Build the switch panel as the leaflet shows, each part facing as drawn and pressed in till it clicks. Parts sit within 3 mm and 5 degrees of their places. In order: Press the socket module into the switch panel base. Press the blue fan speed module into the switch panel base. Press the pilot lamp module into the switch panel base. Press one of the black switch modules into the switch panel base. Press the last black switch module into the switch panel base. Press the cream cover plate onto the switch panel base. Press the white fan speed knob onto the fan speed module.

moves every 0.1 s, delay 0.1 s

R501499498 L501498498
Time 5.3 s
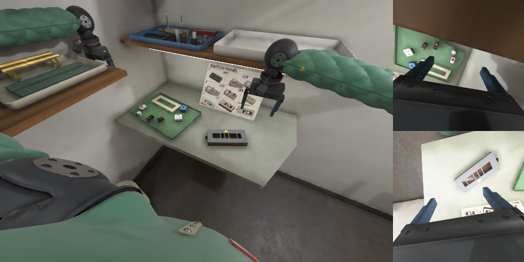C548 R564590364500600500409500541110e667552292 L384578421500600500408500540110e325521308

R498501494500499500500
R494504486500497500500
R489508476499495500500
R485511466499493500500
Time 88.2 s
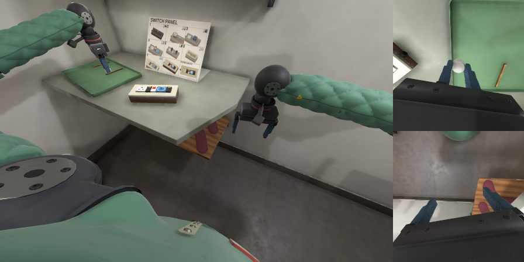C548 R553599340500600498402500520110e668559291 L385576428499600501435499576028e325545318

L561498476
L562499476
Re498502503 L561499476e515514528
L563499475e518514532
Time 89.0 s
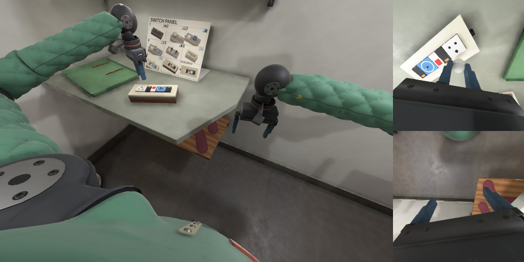C548 R552599340500600498402500520110e667559291 L436576408500600501435499576028e336554337

L542499483
L532500486
L523502490
L515505493
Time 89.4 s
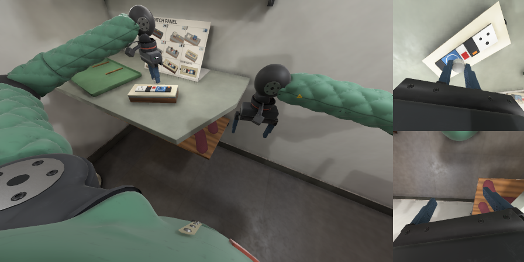C548 R552599339500600498402500520110e667559291 L452576402500600500435500576028e344559348

L509507496
hold
L501501499
hold
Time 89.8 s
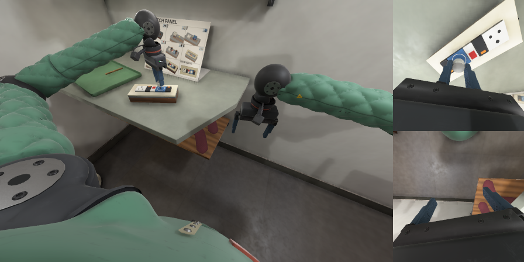C548 R552599339500600498402500520110e667559291 L456579401500600500435500576028e347561350

hold
L500498498
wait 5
L500498500
hold
hold
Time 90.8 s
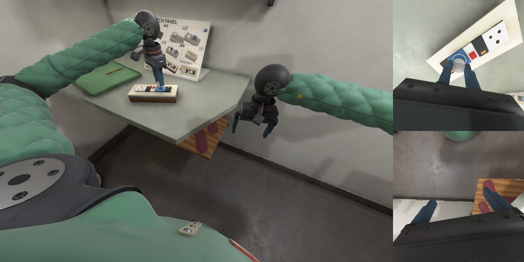C548 R552599340500600498402500520110e667559291 L456579401500600500435500576028e347561350

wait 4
L500501498
L500503498
L500504499
L500504499
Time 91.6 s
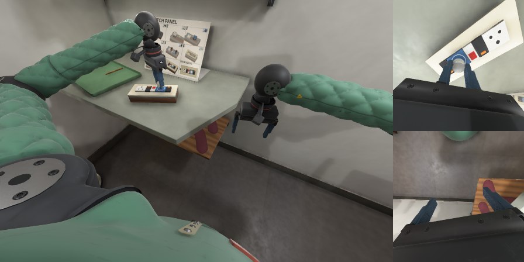C548 R552599340500600498402500520110e667559291 L455580401500600500435500576028e346561350

L501503499
L501502498
hold
L500499499
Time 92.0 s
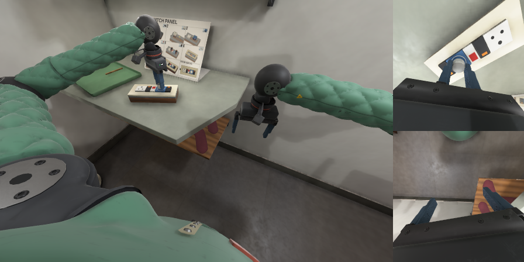C548 R552599340500600498402500520110e667559291 L455582401500600500435500576028e346561350

hold
hold
L501506499
L501513499
L500513498
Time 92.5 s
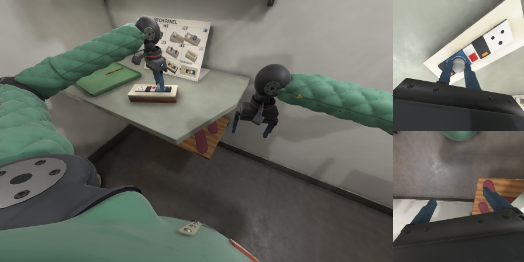C548 R552599340500600498402500520110e667559291 L455583401500600500435500576028e346562349

L500515498
L501516498
L501514498
L501506498
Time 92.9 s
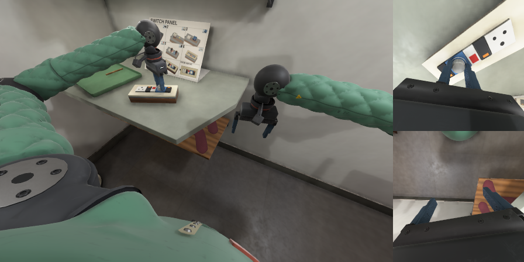C548 R552599340500600498402500520110e666559292 L455585402500600501435499576029e345562350

L501499498
L501497498
hold
hold
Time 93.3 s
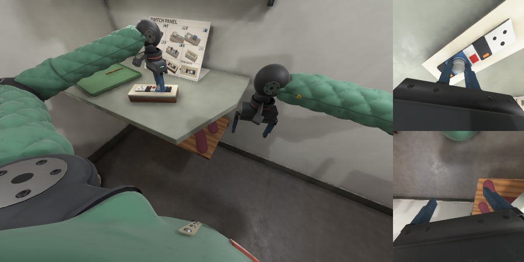C548 R552599340500600498402500520110e667559291 L455584401500600500435500576028e346562349

hold
L500497498500500500522
hold
hold
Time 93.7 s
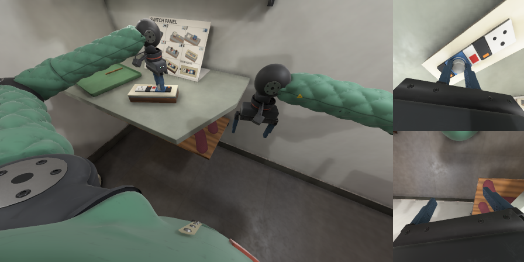C548 R552599339500600498402500520110e667559291 L455584401500600501435500576035e345562349

hold
L501496499
L501481498
L502466493
